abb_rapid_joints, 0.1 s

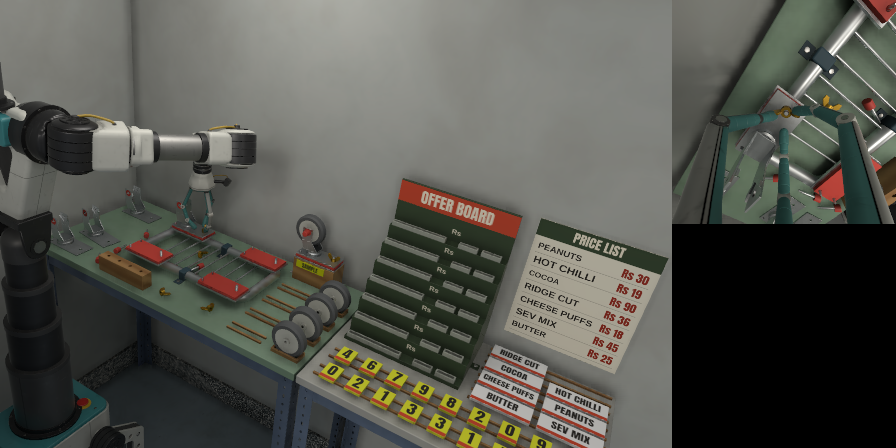R joints 86 32 -106 81 -91 71 43, 559 -101 65, 0 0 -100, -99 -12 0, 28, tips 0 -18 199, 23 8 200, -16 9 199. Torso joints 421. Base. Camera -736 -1220 981, 81 38 -45, 49 -86 13
MoveAbsJ [85.9,32.1,-106.0,80.9,-91.2,70.8,42.5], vmax, fine, tool0;
g_MoveTo 27.7;
Set_thumb [0.0,-17.8,199.2];
Set_index [22.9,7.9,200.3];
Set_middle [-16.3,9.2,199.1];
Set_torso [421.3];
Set_base [0.0,0.0,0.0];

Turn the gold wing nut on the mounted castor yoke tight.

MoveAbsJ [85.8,32.2,-105.9,80.4,-91.2,71.3,50.3], vmax, fine, tool0;
g_MoveTo 27.5;
Set_thumb [0.0,-23.3,200.2];
Set_index [-9.6,15.9,191.3];
Set_middle [-16.4,9.1,199.1];
